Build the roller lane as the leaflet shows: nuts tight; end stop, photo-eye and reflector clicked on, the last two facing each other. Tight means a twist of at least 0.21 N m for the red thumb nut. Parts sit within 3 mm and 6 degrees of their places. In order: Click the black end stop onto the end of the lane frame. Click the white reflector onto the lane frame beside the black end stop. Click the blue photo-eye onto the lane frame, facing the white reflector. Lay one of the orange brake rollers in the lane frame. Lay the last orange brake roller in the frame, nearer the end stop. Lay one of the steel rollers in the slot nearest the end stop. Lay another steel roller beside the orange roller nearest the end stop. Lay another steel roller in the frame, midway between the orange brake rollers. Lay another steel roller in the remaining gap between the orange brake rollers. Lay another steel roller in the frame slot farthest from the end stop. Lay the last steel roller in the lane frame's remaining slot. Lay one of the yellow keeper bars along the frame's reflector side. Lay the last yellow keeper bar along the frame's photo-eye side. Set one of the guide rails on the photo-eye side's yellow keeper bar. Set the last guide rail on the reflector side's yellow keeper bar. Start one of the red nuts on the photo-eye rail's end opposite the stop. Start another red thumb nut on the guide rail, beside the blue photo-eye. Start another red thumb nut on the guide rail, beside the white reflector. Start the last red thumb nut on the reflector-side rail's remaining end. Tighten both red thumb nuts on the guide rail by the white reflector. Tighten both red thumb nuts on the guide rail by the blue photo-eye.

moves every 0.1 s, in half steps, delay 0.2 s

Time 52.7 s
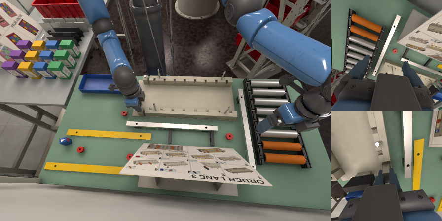C565 R457664332500600500492500400017e424609404 L582623289500600500401500487094e552570363

R500502500
R500498500
hold
hold
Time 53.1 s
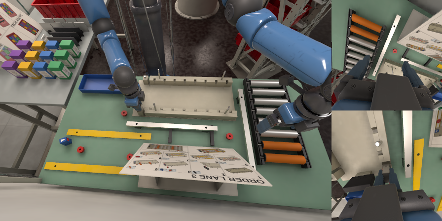C565 R457664332500600500492500400017e423609405 L582623289500600500401500487094e552570363

hold
hold
R500498500500500500517
R500500500
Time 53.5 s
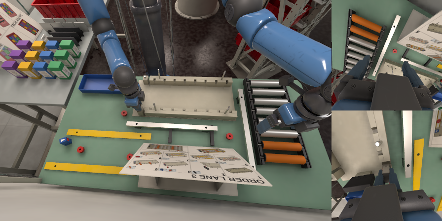C565 R457664332500600500492500400017e423609405 L582623289500600500401500487094e552570363

hold
hold
hold
hold
hold
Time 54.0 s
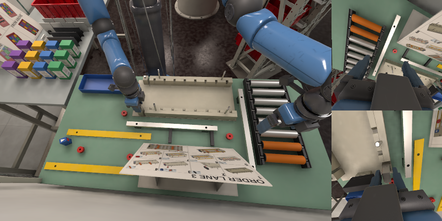C565 R457664332500600500492500400034e424609405 L582623289500600500401500487094e552570363

R500474500
R496446498500500500512
R468436489500496500500
R436442475500490500500
R406472464500484500500
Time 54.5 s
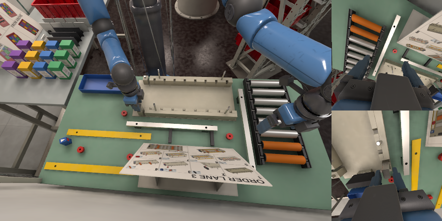C565 R456656331500600500493500400035e423609404 L582623289500600500401500487094e552570363

R388502456501480501500
R381516455501480501500
R377518453500480500500
R377514453499480501500
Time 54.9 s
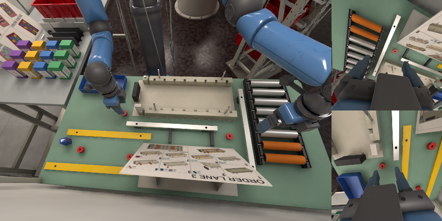C565 R435651322500600500505500400046e420608399 L582623289500600500401500487094e552570363

R378510455499478501500
R378504455500478503500
R377500453500480503500
R377498450499480501500
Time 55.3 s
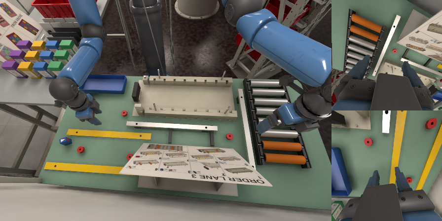C565 R408654312501600500521500402046e413605389 L582623289500600500401500487094e552570363

R379496452499480501500
R380498453500480503500
R388508456500480503500
R420528470499486501500
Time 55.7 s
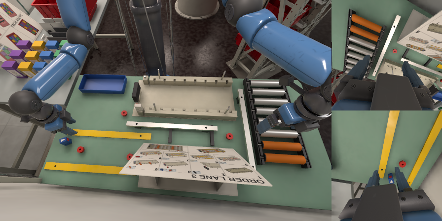C565 R381654301501600500536500407046e403598375 L582623289500600500401500487094e552570363

R455542484499492501500
R483536494
R497518497
R501508501
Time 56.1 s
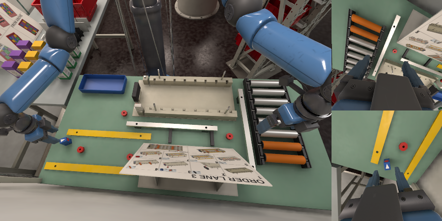C565 R365660295500600500545500411046e396592368 L581623289500600500401500487094e552570363

R500502500
R500500500
hold
R500504500
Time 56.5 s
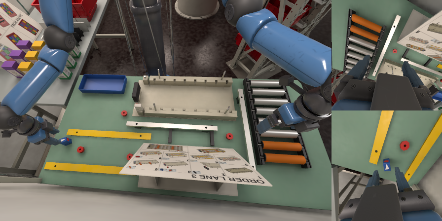C565 R366662295500600500545500410046e396592368 L582623289500600500401500487094e552570363

R500520500500502500500
R500536500500504500500
R499546499
R497550500
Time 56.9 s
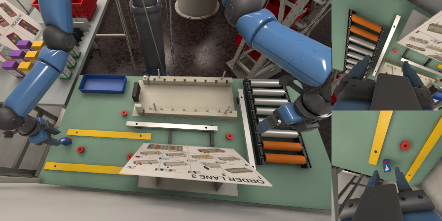C565 R366666295500600500543500410046e396591367 L582623289500600500401500487094e552570363

R499544501
R500534500
R501518501
hold
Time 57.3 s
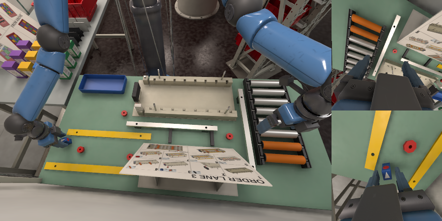C565 R365676295500600500543500410046e394588363 L582623289500600500401500487094e552570363

hold
R500500500500500500467
hold
hold
